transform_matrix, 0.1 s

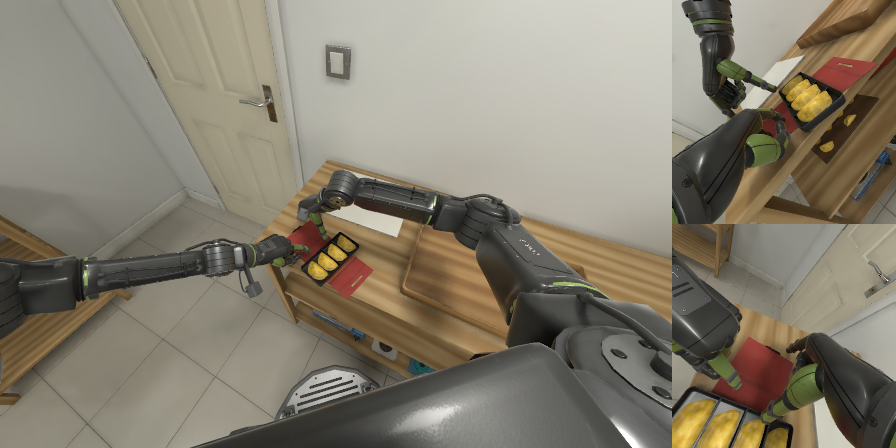R 536 -53 61, -6 2 -100, 86 52 -4, 68, tips 15 -10 124, 15 103 124, 7 43 74, -10 40 66, -22 39 60. L 464 31 5, 13 -21 -97, -45 86 -25, 0, tips 32 -78 94, 28 -108 122, 5 -40 64, -10 -38 59, -22 -38 54. Base. Head -14 50. Camera 99 -18 593, 62 -16 -77, -24 -97 0
right matrix: -0.515 0.855 -0.057 0.536 0.856 0.517 0.021 -0.053 0.047 -0.038 -0.998 0.061; gripper: 0.068; thumb: 0.015 -0.010 0.124; index: 0.015 0.103 0.124; middle: 0.007 0.043 0.074; ring: -0.010 0.040 0.066; little: -0.022 0.039 0.060
left matrix: -0.883 -0.452 0.126 0.464 -0.469 0.858 -0.211 0.031 -0.013 -0.246 -0.969 0.005; gripper: 0.000; thumb: 0.032 -0.078 0.094; index: 0.028 -0.108 0.122; middle: 0.005 -0.040 0.064; ring: -0.010 -0.038 0.059; little: -0.022 -0.038 0.054
base: 0.000 0.000 0.000
head: -0.243 0.872

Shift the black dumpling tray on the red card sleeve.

right matrix: -0.513 0.857 -0.048 0.523 0.857 0.514 0.018 -0.067 0.041 -0.032 -0.999 0.062; index: 0.015 0.103 0.125; middle: 0.007 0.044 0.074; little: -0.021 0.039 0.060
left matrix: -0.883 -0.453 0.126 0.464 -0.469 0.858 -0.210 0.031 -0.012 -0.245 -0.970 0.005; index: 0.028 -0.109 0.122; middle: 0.005 -0.040 0.063; ring: -0.010 -0.037 0.059; little: -0.022 -0.038 0.055
head: -0.241 0.872
